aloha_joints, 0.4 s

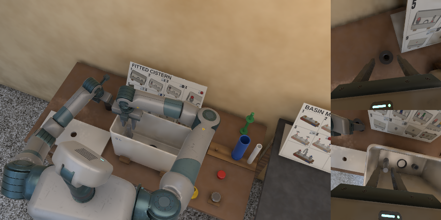R joints 76 17 -81 110 -103 98 97, 515 6 241, 3 1 -100, -10 -99 -2, 38. L joints 37 19 -33 85 -149 89 13, 719 192 68, 31 -9 -95, -29 -96 0, 83. Torso joints 756. Base. Camera -211 -263 1643, 52 7 -85, 20 -98 4
[0.653, 0.340, -0.577, 1.480, -2.601, 1.546, 0.227, 0.65, 1.327, 0.294, -1.414, 1.927, -1.801, 1.715, 1.698, 0.30, 0.756, 0.000, 0.000, 0.000]

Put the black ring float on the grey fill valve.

[0.670, 0.341, -0.649, 1.392, -2.588, 1.445, 0.240, 0.34, 1.461, 0.436, -1.286, 2.216, -1.853, 1.729, 1.911, 0.35, 0.756, 0.000, 0.000, 0.000]
